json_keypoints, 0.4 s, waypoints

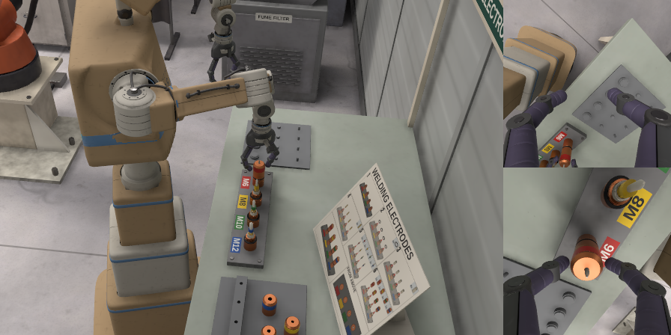R 375 -29 98, 0 0 -100, -99 -15 0, 43, tips 0 -30 146, 0 30 147. L 309 300 221, 0 0 -100, 89 45 0, 49, tips 0 33 146, 0 -33 147. Base. Camera 69 -1307 1245, 16 73 -66, 98 -18 4
{"right": {"points": [375.4, -29.2, 217.9, 406.5, -24.8, 97.8, 344.0, -34.0, 97.9], "thumb": [0.0, -30.0, 145.7], "index": [0.0, 29.8, 146.7]}, "left": {"points": [309.1, 299.8, 340.5, 340.4, 315.3, 220.6, 278.4, 283.8, 220.5], "thumb": [0.0, 33.2, 146.2], "index": [0.0, -32.9, 146.9]}, "base": [0.0, 0.0, 0.000]}

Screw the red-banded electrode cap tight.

{"right": {"points": [375.7, -29.0, 218.1, 391.3, -1.6, 98.0, 359.7, -57.5, 98.3], "index": [0.0, 30.0, 146.6]}, "left": {"points": [309.1, 299.5, 340.7, 340.5, 315.2, 220.7, 278.4, 283.8, 220.6], "thumb": [0.0, 33.3, 146.1], "index": [0.0, -33.0, 146.9]}, "base": [0.0, 0.1, 0.000]}
